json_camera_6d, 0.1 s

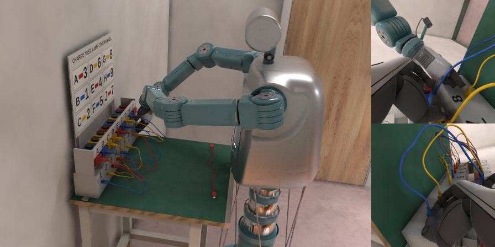R -230 33 1740, -58 70 42, -9 45 -89, 4, tips 19 34 107, 18 59 108, 6 46 62. L -219 -26 1649, -60 66 46, -20 43 -88, 9, tips 18 -30 106, 18 -64 108, 7 -43 74. Base. Camera 847, 5 -90 -43
{"right": {"position": [-0.230, 0.033, 1.740], "rotation": [0.807, 0.556, 0.200, -0.094, 0.455, -0.886], "gripper": 0.004, "thumb": [0.019, 0.034, 0.107], "index": [0.018, 0.059, 0.108], "middle": [0.006, 0.046, 0.062]}, "left": {"position": [-0.219, -0.026, 1.649], "rotation": [0.777, 0.617, 0.127, -0.199, 0.432, -0.879], "gripper": 0.009, "thumb": [0.018, -0.030, 0.106], "index": [0.018, -0.064, 0.108], "middle": [0.007, -0.043, 0.074]}, "base": [0.000, 0.000, 0.000]}

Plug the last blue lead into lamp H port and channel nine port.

{"right": {"position": [-0.232, 0.032, 1.741], "rotation": [0.806, 0.557, 0.201, -0.095, 0.456, -0.885], "gripper": 0.000, "thumb": [0.017, 0.051, 0.097], "index": [0.022, 0.041, 0.096], "middle": [0.006, 0.045, 0.063]}, "left": {"position": [-0.217, -0.022, 1.650], "rotation": [0.764, 0.634, 0.122, -0.206, 0.419, -0.884], "gripper": 0.010, "thumb": [0.018, -0.030, 0.106], "index": [0.017, -0.064, 0.107], "middle": [0.006, -0.043, 0.074]}, "base": [0.000, 0.000, 0.000]}
